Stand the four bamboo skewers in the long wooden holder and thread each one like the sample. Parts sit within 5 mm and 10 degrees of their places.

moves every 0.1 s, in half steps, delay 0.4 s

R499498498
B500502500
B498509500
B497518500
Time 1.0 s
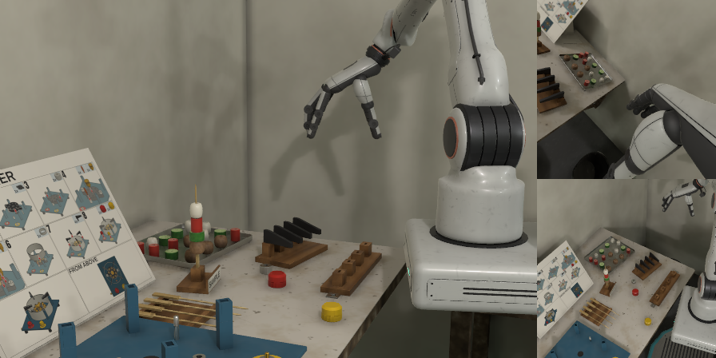C512 R550569713500600500401500513136t521485675i530648677m506649678r482650673l460647646e593475616

B495527501
B494536501
B492544501
B491550500
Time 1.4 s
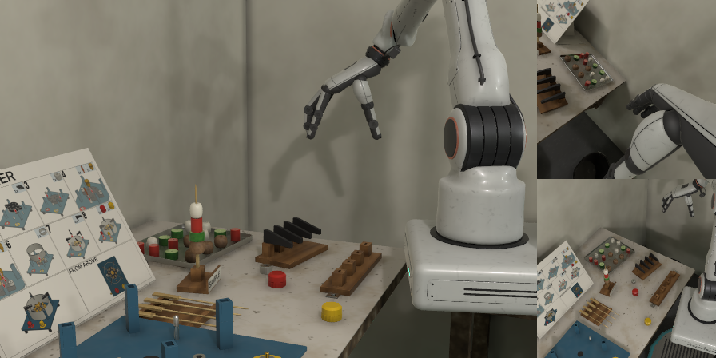C512 R550569711500600499401500513136t521485675i530648677m506649678r482650673l460647646e593475615

B490557501
B490560501
B489564501
B488568501
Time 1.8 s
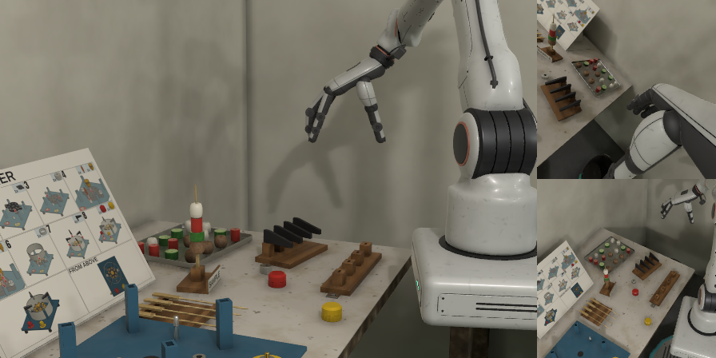C512 R550569694500600500401500512136t521485675i530648677m506649678r482650673l460647646e594474600

B488570501
B488569501
B488569501
B488566501
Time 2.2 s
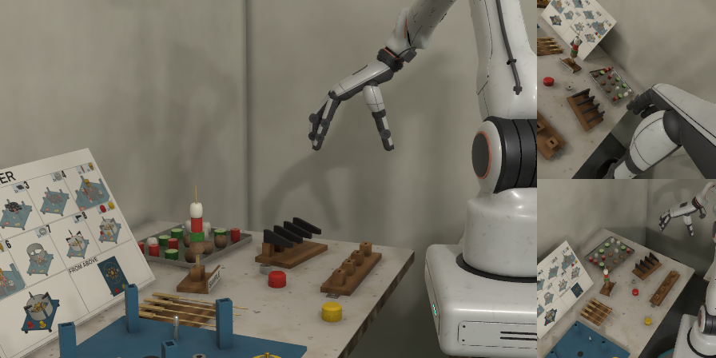C512 R551569667500600500401500512136t521485675i530648677m506649678r482650673l460647646e595475574

R501498497 B489562501
B490559501
B491552501
B492546501
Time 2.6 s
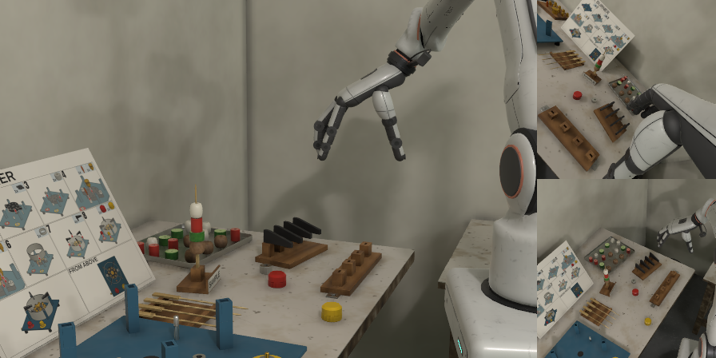C512 R552569636500600500401500512136t521484675i530648677m506649678r482650673l460647646e596475544

B494538501
B495531500
B496521500
B497513500
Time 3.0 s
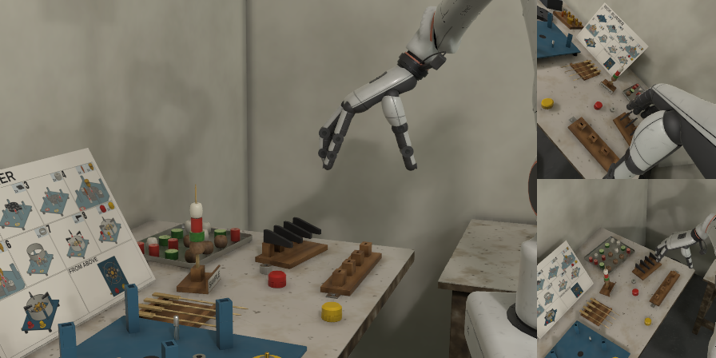C512 R553569611500600500401500512136t521484675i530648677m506649678r482650673l460647646e597475518

hold
hold
hold
hold
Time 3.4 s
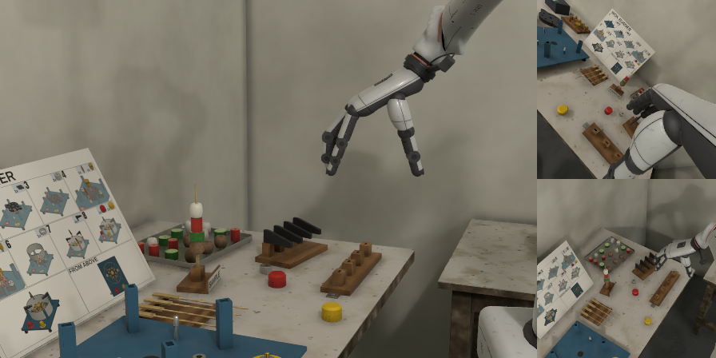C512 R553569599500600500401500511136t521484675i530648677m506649678r482650673l460647646e598475504

hold
hold
Ri498500500m500486500r500495501
Ri495500500m500451489r500467498l501482507
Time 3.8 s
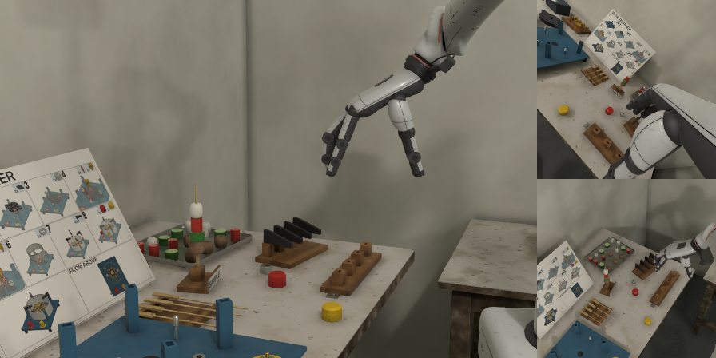C512 R553569599500600500401500511136t521484675i530648677m506649678r482650673l460647646e598475503

Ri493500499m502422457r502419471l506440504
Ri494500499m503432436r503417436l510412472
Rm503464447r503447427l508431436
Rr501486451l503469439
Rm500497490r501499482l501498466
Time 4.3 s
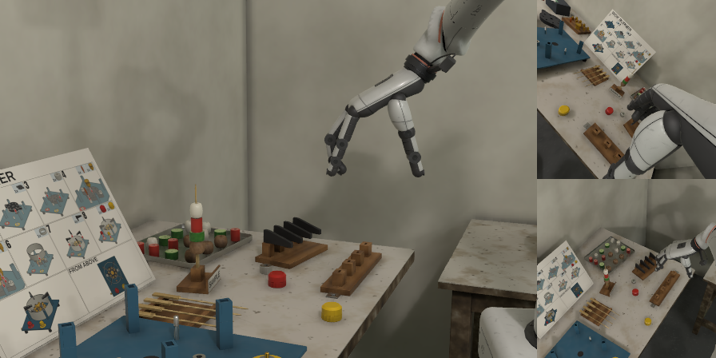C512 R553569599500600500401500511126t521485675i526648677m505615673r482628673l461636651e598475503

Rm500500493r500501495l501501494
Rl501500497
Rl501500498
Rr500500499
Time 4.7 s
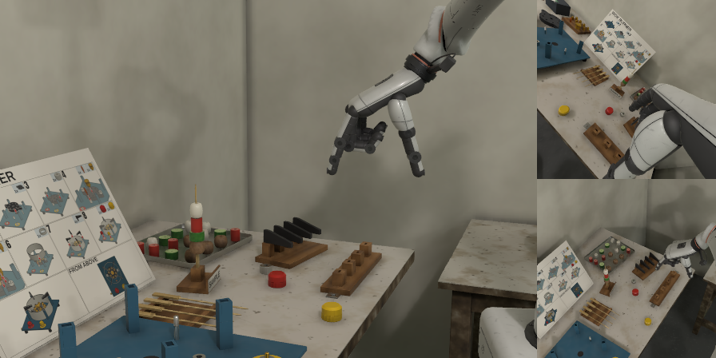C512 R553569599500600500401500512100t521484675i522648676m508562612r485557597l469554591e598475503

Rl500501498
hold
hold
hold
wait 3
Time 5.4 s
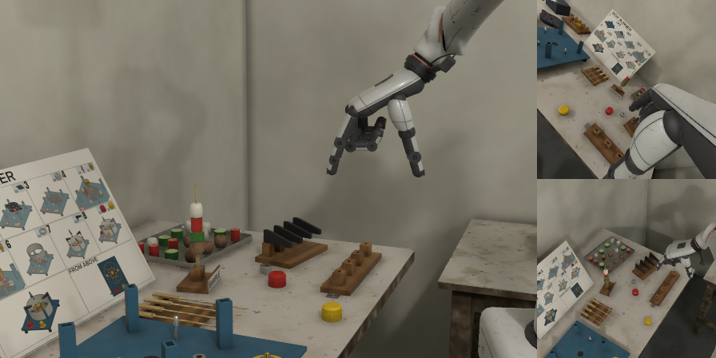C512 R553569599500600500401500511100t521484675i522648676m508562606r486557594l469555585e598475503

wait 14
R476508492503492501500t500505501i500487502
R449518483506482504500t500511501i500482502
R425530475507472505500t500512501i500483501
R411534471507466505500t500513500i500487500
R402538471510462506500t500512500i500487500
R402536471510464506500t500513500i500486500
R402534469508464507500t500513500i500487500
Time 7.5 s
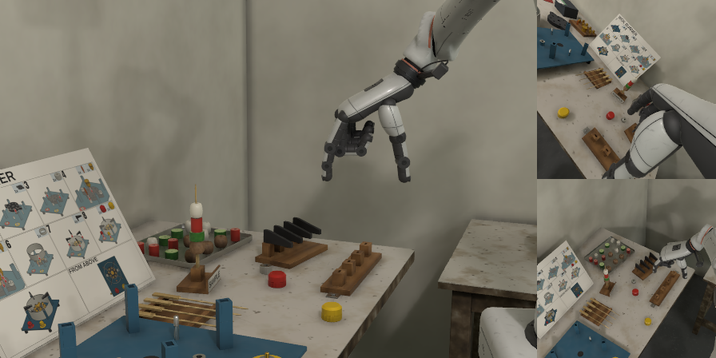C512 R546572597498600502400498503084t522492677i522633678m508562606r486557594l469555585e597475503

R402532469509462509500t500512500i500488500
R402532469509462509500t500511500i500488500
R402528469509464509500t500511500i500489500
R402524469508464507500t500510500i500489500
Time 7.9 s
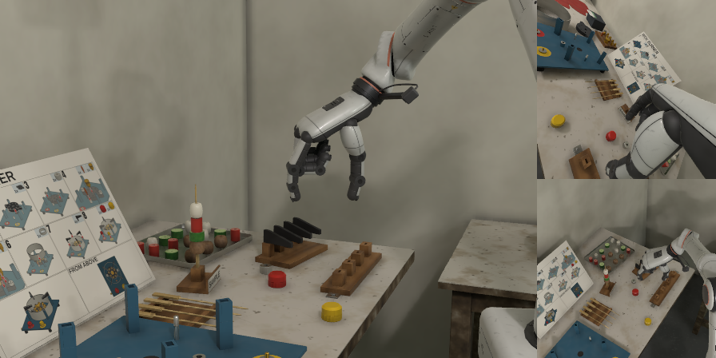C512 R525580591493599508403495475061t522508677i522617678m508562606r486557594l469555585e589479508

R401522471510464506500t500510500i499489500
R401520471511464508500t500510500i500489500
R402518471509464509500t500511500i500489500
R404518470509464509500t500511500i500495500
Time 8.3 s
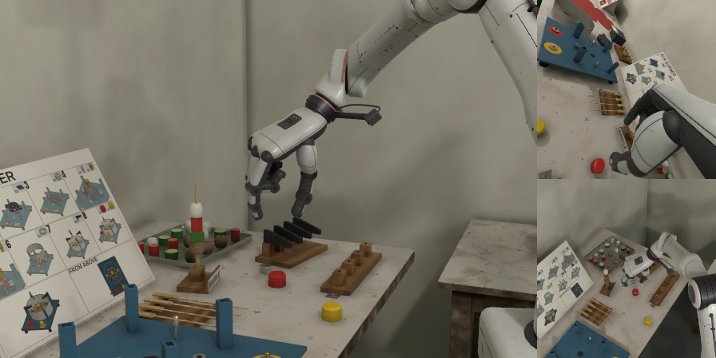C512 R503587585486598511414493449039t522522677i522603678m508562606r486557594l469555585e579485513

R406524473509464509500t500511500i500495500
R414534476509464509500t500511500i500497500
R427548479508464507500t500502499i500494499m500500499r500500499
R446566482508470507500t501513496i502483495m500500496r500500497l501500497
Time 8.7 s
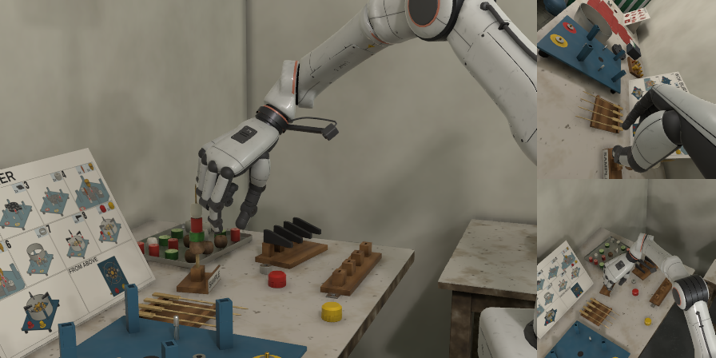C512 R481592580478597513432494427020t522534677i522590678m508562606r486557594l469555585e568495517

R467580488507476505500t500503500i499500500m501500500r501500500l501500500
R486572494504486504500t500507499i500496499m500500499r500500499l501500499
R496554497t501512497i502491497m500500497r500501497l500501497
R503524501t499497501i499504501m500500501r500500501l500500501
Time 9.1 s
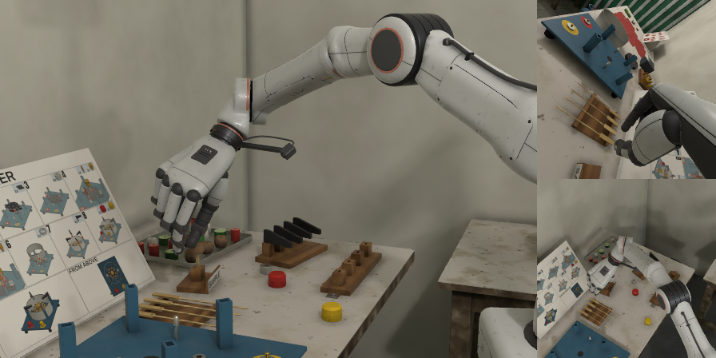C512 R463601575471595512455497411008t522544676i522584678m508562605r486557593l469555585e555511521

Rt499494502i498509502r500500502
Ri498511503l500500502
Rl500500501
hold
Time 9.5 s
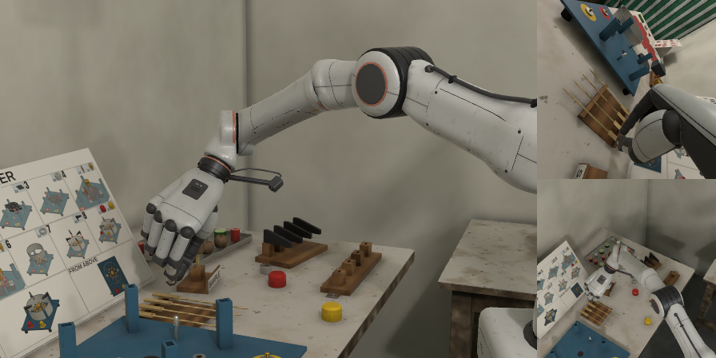C512 R459615574468594511462498407000t522556674i524574675m509562602r486558591l470556582e550523523

hold
R503496496
R503494496
hold
hold
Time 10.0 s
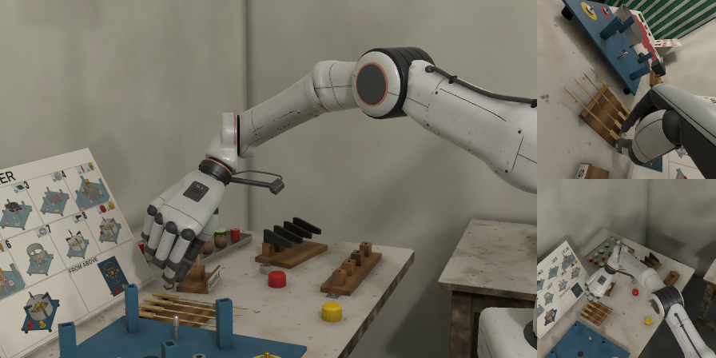C512 R459615574467594511462498407005t521547676i522585678m509562605r486557594l469555585e550523523

hold
R504514496
R507528492
R508532494
R504522498
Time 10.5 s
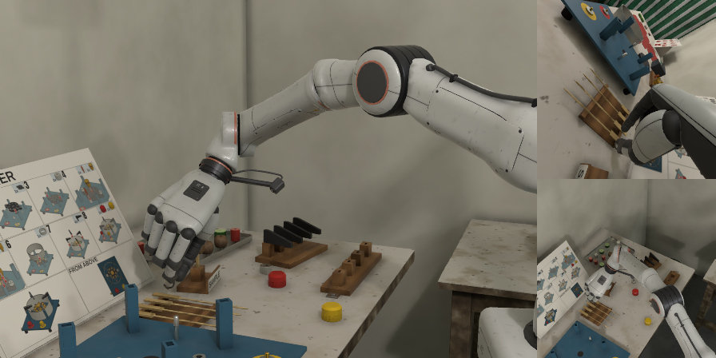C512 R460615574467594511462498407005t521547676i522585678m509562605r486557594l469555585e551522523

R503518501
R503514501
hold
hold
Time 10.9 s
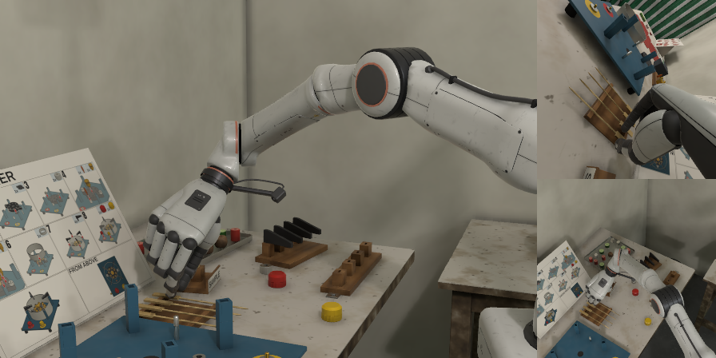C512 R460619573467594511462498407005t521547676i522585678m509562605r486557594l469555585e550523523

hold
Rt500505500i500495500
hold
Ri501495500
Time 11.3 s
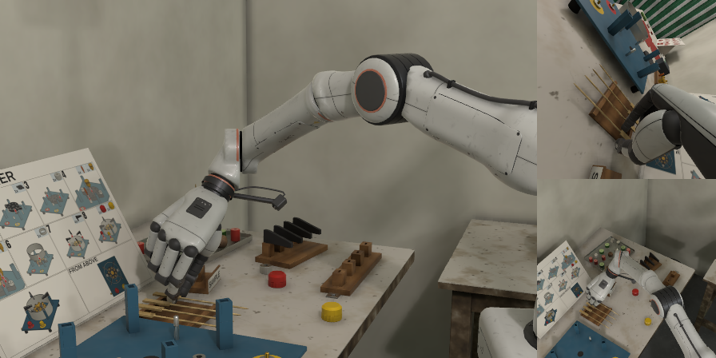C512 R461622574467594511462498407005t521547676i522585678m509562605r486557594l469555585e550525524

R502502499t500504500i501493500
Rt500502500i501496499
Rt500505498i501493497m500500496r500500497l501501497
R502502499t501506498i501493497m500499495r500500496l501501496
R504500498t501508498i502491498r500500496
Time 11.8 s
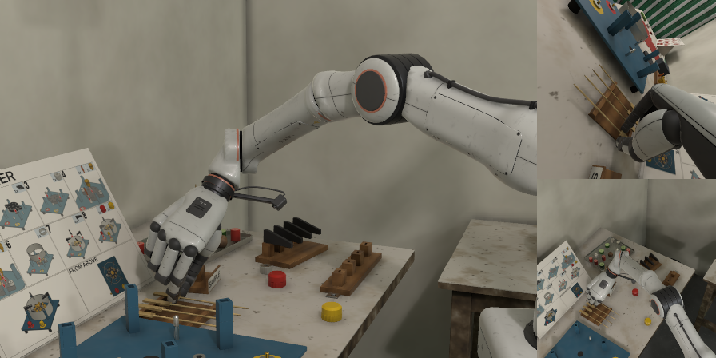C512 R460622574467594511462498407000t521551677i522582679m509562605r486557594l469555585e550525524

Ri501491498m500500495r500500496l501501496
Rm500500495r500500496
Rr500500496l500501497
R502498499m500500496r500501496l500501497
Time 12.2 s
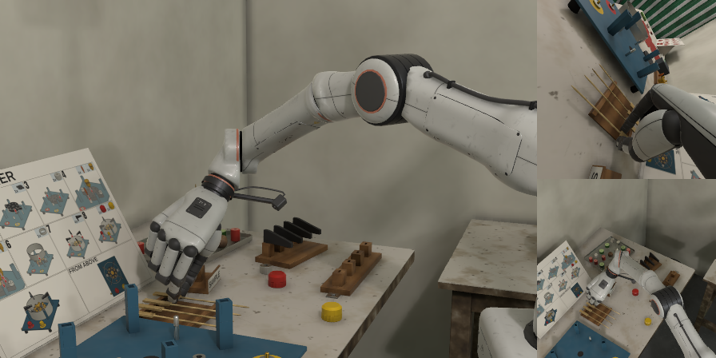C512 R460622574467594511462498407000t521552676i523581678m509562602r486557590l470556582e550525524

R502496499m500500496r500501496l500501497
R502482499
R501458497t501506498i501494498m500501498r499502498
R508442498496504502500t501505499i501495499m500501501r499501500l500499501
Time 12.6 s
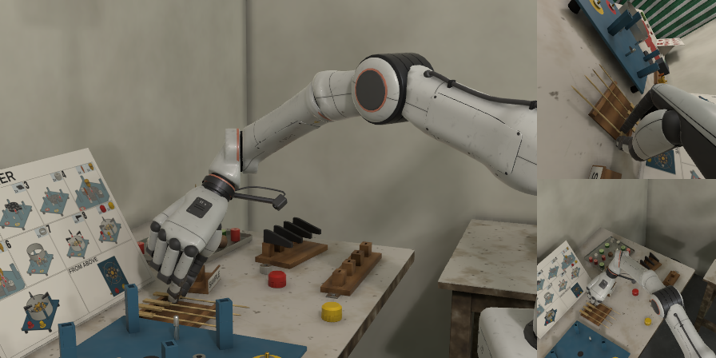C512 R461622574467594511462498408000t521552677i523581679m509562597r486557586l470557578e550525524

R522444500487514506500m500500502r499501502
R533454504480524510500m500500503l501499502
R536460504477528512500r500500502
R538464504477528512500
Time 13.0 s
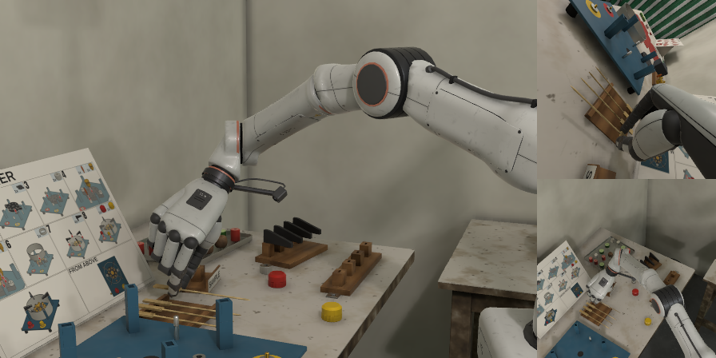C512 R461617574467594511462498408000t521552677i523580679m509563593r486559583l470558575e551523523

R538466505477528512500
R537466506477528512500t501506498i501494498
R538468508477528512500t501507498i501493498
R538472510479528511500t501508498m500500499r500500499l500500499
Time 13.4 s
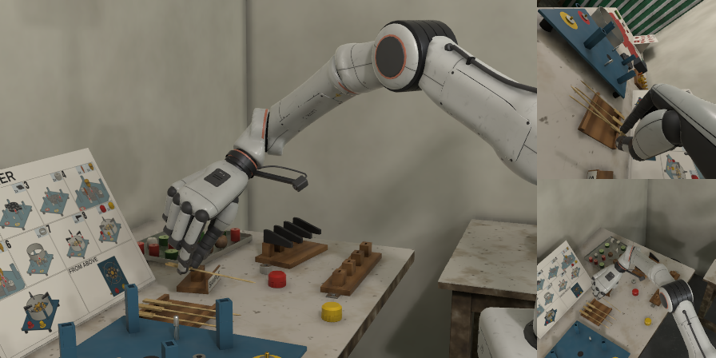C512 R467607575462592504447482417000t521552677i523581679m509563596r486559585l470557577e557513524

R538474512478528509500i501492498m500500497r500501498l500501498
R538474512478528509500i501492497r500501497
R536476513478528509500m500500497l501501498
R537478515478528509500
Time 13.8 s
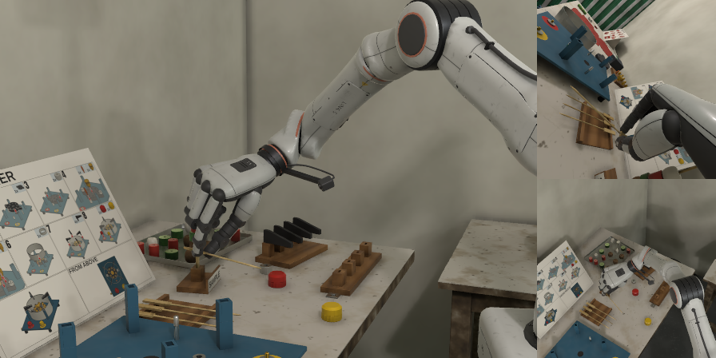C512 R474601576454589498433464435000t521552677i523581679m509563596r486559585l470557577e566506524

R537482515478528509500
R536482518478528509500
R535486521476528510500
R536486522476528510500
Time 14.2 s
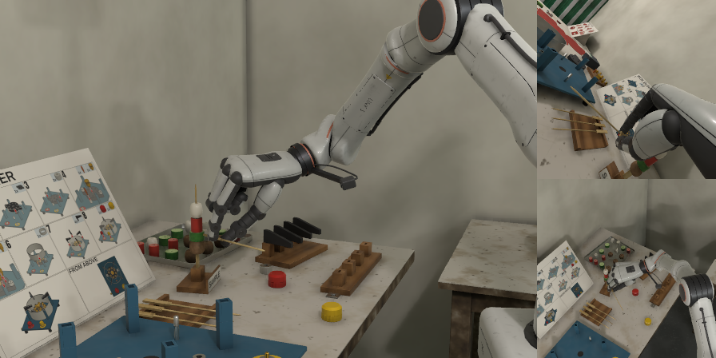C512 R482595579447585494425450458000t521552677i523580679m509563593r486560582l469558575e573500524

R536488522476526510500
R537488524476526510500
R538492526476526510500
R538492528478526509500
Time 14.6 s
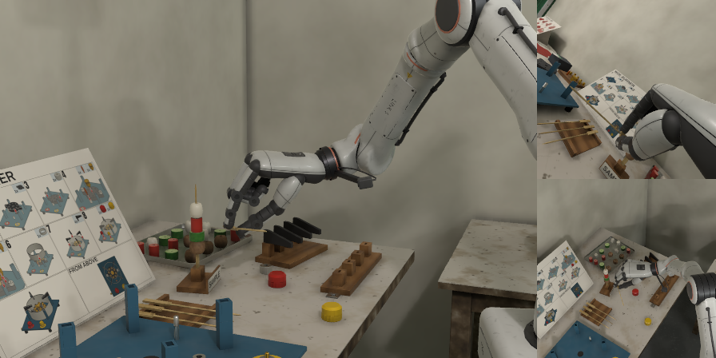C512 R489592584439579491422439484000t521552677i523580679m509563592r486560582l470558575e579497524

R541492529476526510500
R542492530477526512500
R542494530479526511500
R543496532477528512500
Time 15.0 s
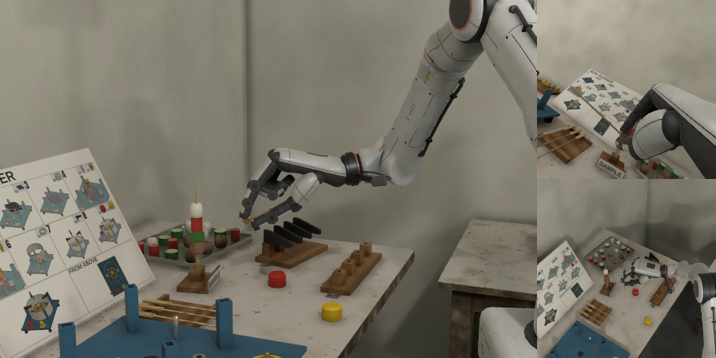C512 R497589589432572490427433512000t521552677i523580679m509563592r486560582l470558575e584496525

R545496536476528510500
R547496537476528510500
R549496536477528512500
R549498536477528512500
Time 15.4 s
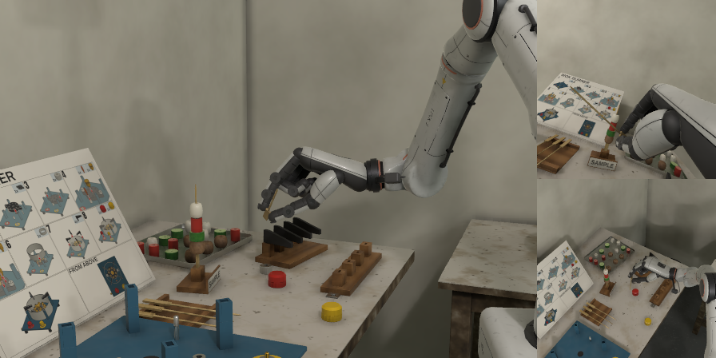C512 R505588597424564491438431537000t521552677i523580679m509563592r486560582l470558575e589496526

R550500538479526511500
R549502536479526511500
R550504538477528512500
R547504537477528512500
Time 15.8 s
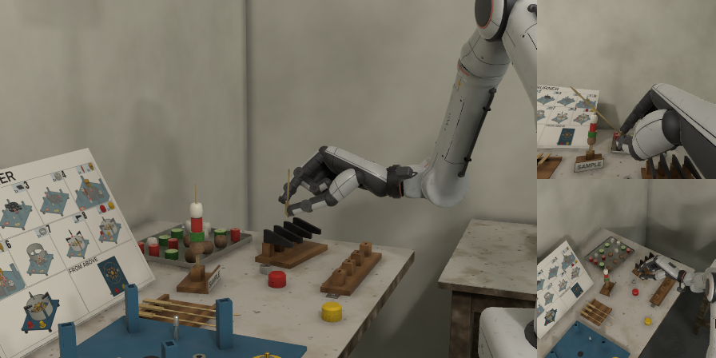C512 R516587605417556497454436561000t521552677i523580679m509563592r486560582l470558575e594496526

R550506538476528510500
R547508535478528509500
R544510534478528509500
R544512534478528509500
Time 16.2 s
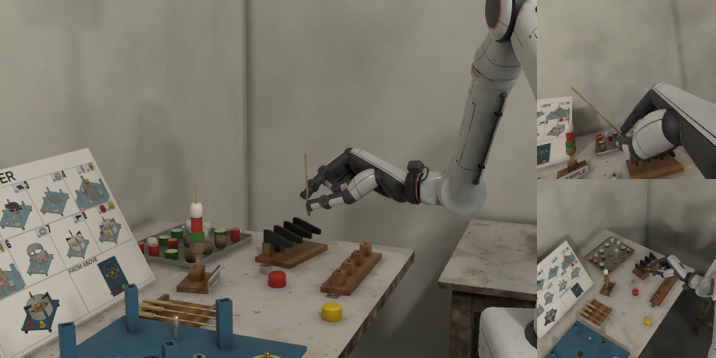C512 R526587614412548504474445579000t521552677i523580679m509563592r486560582l470558575e598496527

R543512532478528509500
R540514531476528510500
R537516529476528510500
R538520526478528509500
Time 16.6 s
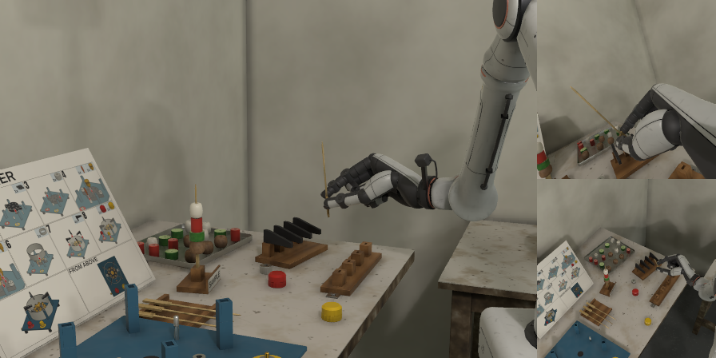C512 R537589623410542514495459591000t521552677i523580679m509563592r486560582l470558575e600496527

R538522521476528510500t502508497i501493498m500500499r499501499l500500499
R537524520476528510500
R537528520478528509500
R534534514480524510500
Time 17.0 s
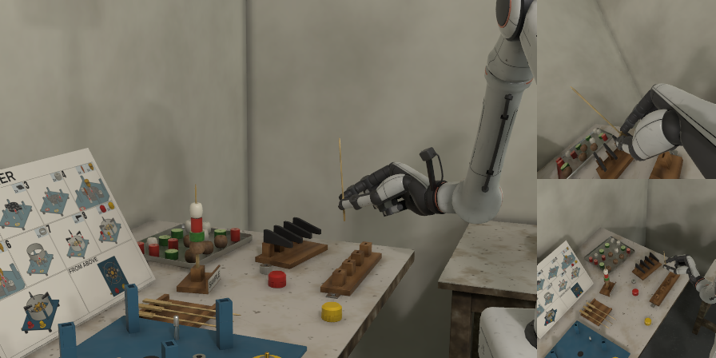C512 R546593631411538525517477596000t521552677i523580679m509563592r486560582l470558575e601496527

R524536508484518508500
R515528504490512503500
R505514502496506500500
hold
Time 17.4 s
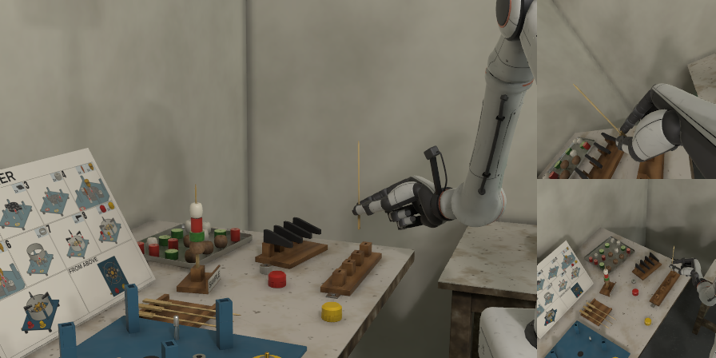C512 R554599636413535536536496593000t522552676i523581679m510563592r485560581l469558574e601495527

Rt501506499i501495499m500500501r500500501l501500501
Rt501505499m500500502r500499502l501499502
Rm500499503r500499503l501499503
Rm500499503
